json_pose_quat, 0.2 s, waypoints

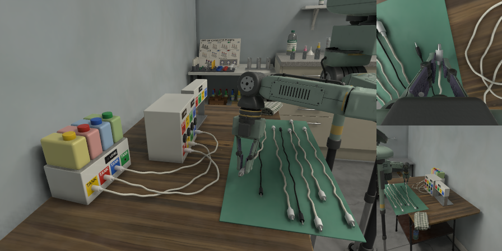R 599 139 821, 11 16 -98, 81 -59 0, 14. Base. Camera 824 793 1229, -8 -92 -37, -99 10 -4
{"arm": {"position": [0.599, 0.139, 0.821], "rotation": [0.046, -0.887, -0.451, -0.088], "gripper": 0.014}, "base": [0.000, 0.000, 0.000]}

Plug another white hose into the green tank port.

{"arm": {"position": [0.643, 0.120, 0.825], "rotation": [0.036, -0.922, -0.374, -0.096], "gripper": 0.000}}
